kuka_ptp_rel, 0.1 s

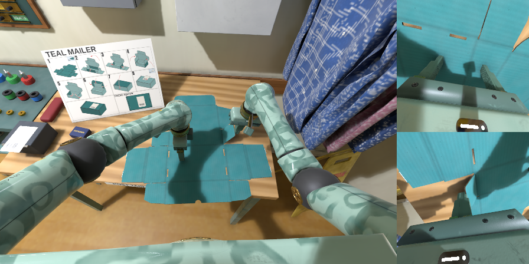R joints 35 6 -16 68 56 -109 49, 529 -178 862, 10 16 -98, 1 99 16, 0. L joints 54 2 -75 49 78 -89 -18, 489 44 815, 0 1 -100, 100 -2 0, 88. Torso joints 429. Base. Camera 108 -4 1456, 58 -3 -81, -5 -100 0

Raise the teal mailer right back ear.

R: PTP_REL {A1 0.79, A2 -1.07, A3 -1.84, A4 -0.21, A5 -1.40, A6 -1.05, A7 0.38}
L: PTP_REL {A1 -0.01, A2 0.02, A3 0.02, A4 -0.05, A5 0.01, A6 0.05, A7 -0.09}
L: GRIP(88.0)
